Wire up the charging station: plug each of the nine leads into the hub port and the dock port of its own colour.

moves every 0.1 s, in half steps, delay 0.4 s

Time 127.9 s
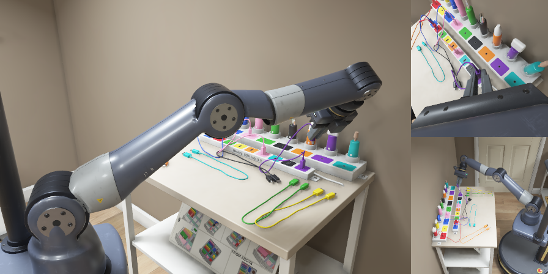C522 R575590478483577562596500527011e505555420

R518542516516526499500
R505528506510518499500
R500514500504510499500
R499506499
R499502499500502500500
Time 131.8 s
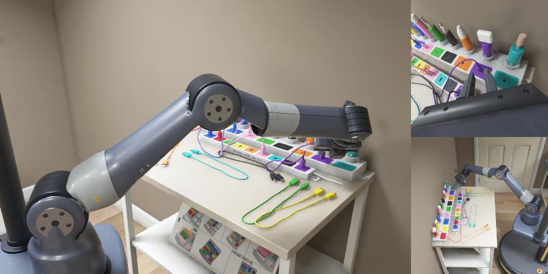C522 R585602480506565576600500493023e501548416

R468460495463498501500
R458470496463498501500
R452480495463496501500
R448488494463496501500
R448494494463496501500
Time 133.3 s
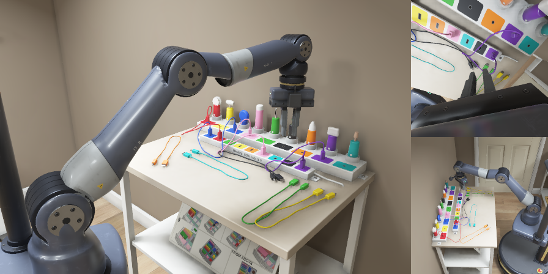C522 R552589475500598482600500501018e483537437

R487544495465494497500
R493532498472494499500
R496518498480494499500
R500508497
R500504497496500498500
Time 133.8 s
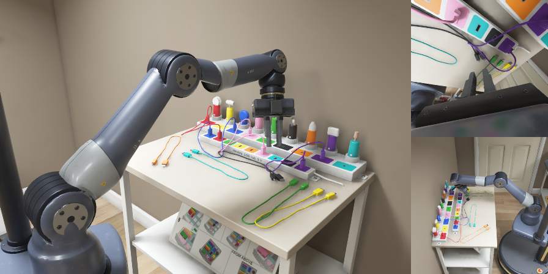C522 R545600474503587450600500506018e481542447

hold
hold
hold
hold
hold
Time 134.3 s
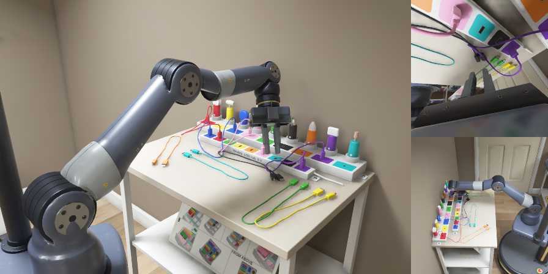C522 R545602474504583444600500508018e481546450

R500506492497488511482
R502514485495476521500
R505520482493470525500
R505520482493470525500
R503518483492472524500
R503516483492472524500
R503518483493472525500
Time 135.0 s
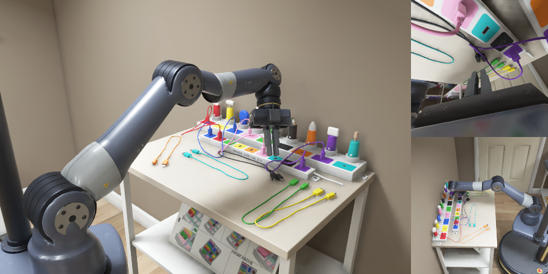C522 R546605472503581442597512522000e483547450

R503520483492472524500
R500522489495482515500
R499522496
R499520499
R499516499
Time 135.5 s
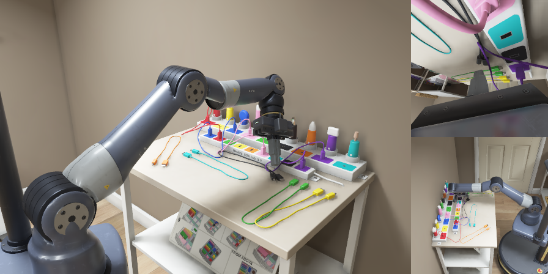C522 R547610468500578437584534542000e485551451

hold
hold
R499500499
R499498499
R493498498
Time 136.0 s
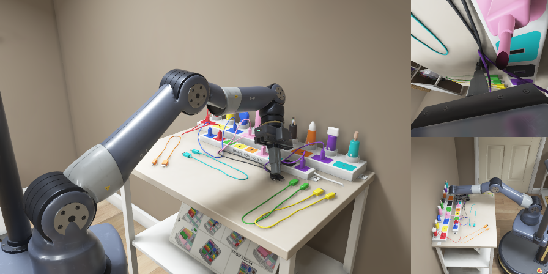C522 R548615468500577436580538546000e486552451

R486498497
R480498496
R476498495
R475498496
R475498496
R480496496
R489494497
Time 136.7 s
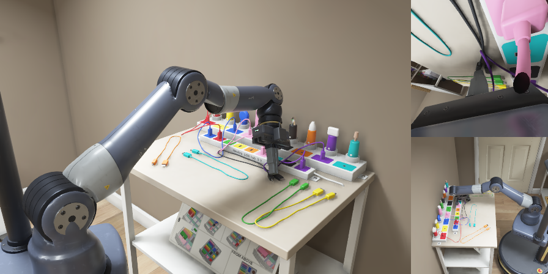C522 R544614468500577436580538546000e483549451

R496486498
R499480499500502497522
R507480502502506485500
R515484508507508472500
R518486511507510466500
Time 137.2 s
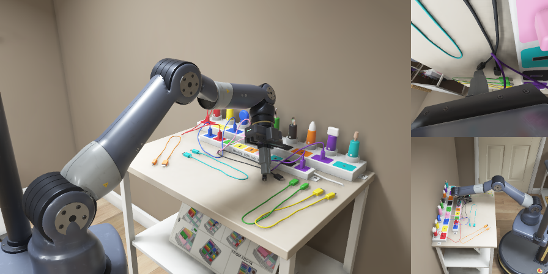C522 R540613467500577436580538546000e481545450

R518486511506512465500
R519488509507512466500
R517488506507510469500
R510492505504506480500
R504494502502502490500
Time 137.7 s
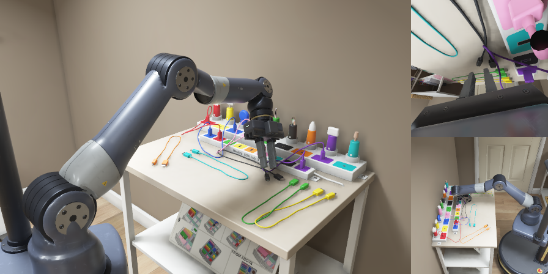C522 R544609470513578439590516540022e478542449

hold
hold
R499500499
hold
hold
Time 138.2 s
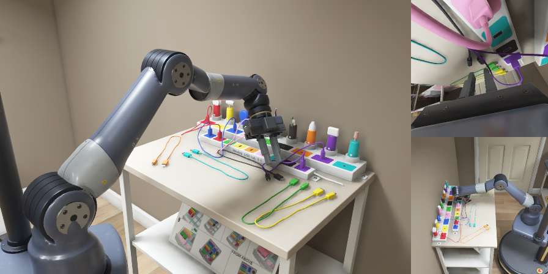C522 R547608471523577440594500535022e476540449

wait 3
Re503492503
R499500499e504484504
Re505478506
Re505478506
Re505476506
R499500496e507474507
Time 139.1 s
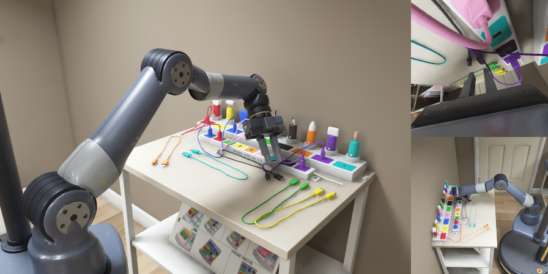C522 R547608471523577440594500535022e477538450

Re507472507
Re507474507
R499498499e507476507
Re507478507
R497496497e505480506
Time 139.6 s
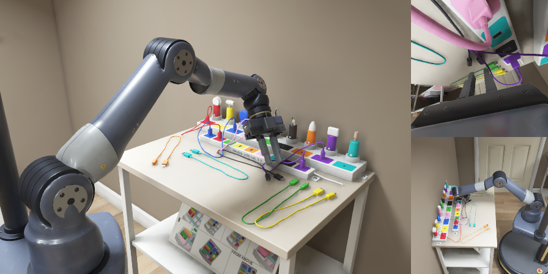C522 R547608471523577440594500535022e478532451

Re505484506
Re504488504
hold
hold
hold
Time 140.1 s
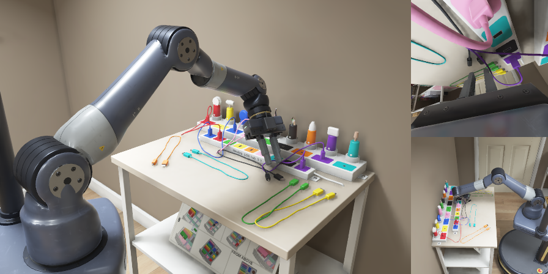C522 R547608471523577440594500535022e480526453

hold
hold
R497498497497486497500
R494500497493472495500
R493502495493466495500
R494504497493466495500
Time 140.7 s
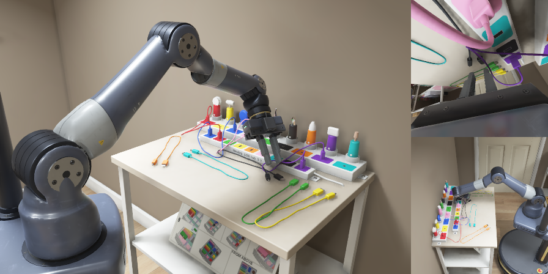C522 R547608471523577440594500535022e480525453

R494502497493466495500
R496504498493470495500
R497514497496482496500
R503524500
R511520503
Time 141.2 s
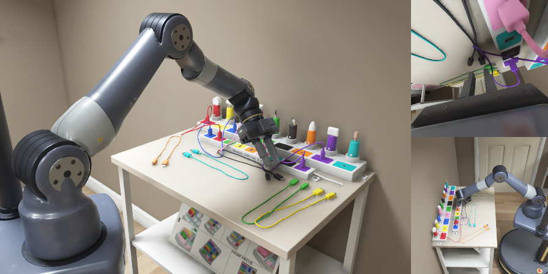C522 R546609471541572444581500558022e474519453

R518510502
R519510496
R513512491
R509512489
R505514487
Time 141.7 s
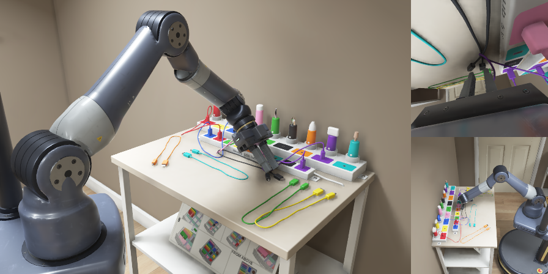C522 R547613471549569447574499567022e475521454

R502516487501500501479
R499516487500500503500
hold
hold
R499504490
